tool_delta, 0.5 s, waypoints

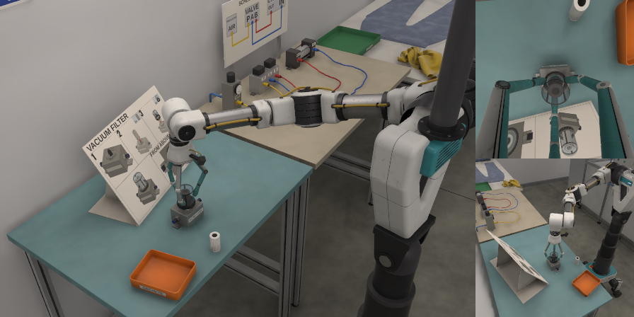R -186 990 1192, -1 100 0, -94 -1 -35, 45, tips 0 -28 198, 27 15 199, -24 14 200. Camera 1079, -1 58 81, 100 3 0

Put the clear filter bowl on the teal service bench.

R503500495500500477485t500525492i465479485m536481486
